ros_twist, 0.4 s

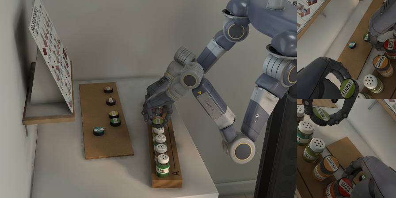R 442 -26 963, 3 -3 -100, 95 31 2, 34, tips 16 21 124, 24 70 125, 7 71 124, -10 43 56, -22 41 51. L 474 134 1016, 0 0 -100, -83 55 0, 34, tips 14 -22 124, 24 -71 125, 5 -71 125, -10 -43 56, -22 -41 51. Base. Camera 759 1364 1772, -18 -87 -47, -98 18 3

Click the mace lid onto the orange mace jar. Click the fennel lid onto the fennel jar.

right_twist: {linear: {x: 0.001, y: -0.001, z: -0.006}, angular: {x: -0.01, y: 0.00, z: 0.00}}
right_gripper: {position: 0.020}
right_thumb: {thumb_x: 0.000, thumb_y: 0.000, thumb_z: 0.000}
right_index: {index_x: 0.000, index_y: 0.000, index_z: 0.000}
right_middle: {middle_x: 0.000, middle_y: 0.000, middle_z: 0.000}
right_ring: {ring_x: 0.000, ring_y: 0.000, ring_z: 0.000}
right_little: {little_x: 0.000, little_y: 0.000, little_z: 0.000}
left_twist: {linear: {x: 0.001, y: 0.000, z: -0.001}, angular: {x: 0.00, y: 0.00, z: 0.00}}
left_gripper: {position: 0.020}
left_thumb: {thumb_x: 0.000, thumb_y: 0.000, thumb_z: 0.000}
left_index: {index_x: 0.000, index_y: 0.000, index_z: 0.000}
left_middle: {middle_x: 0.000, middle_y: 0.000, middle_z: 0.000}
left_ring: {ring_x: 0.000, ring_y: 0.000, ring_z: 0.000}
left_little: {little_x: 0.000, little_y: 0.000, little_z: 0.000}
cmd_vel: {linear: {x: 0.000, y: 0.000}, angular: {z: 0.000}}
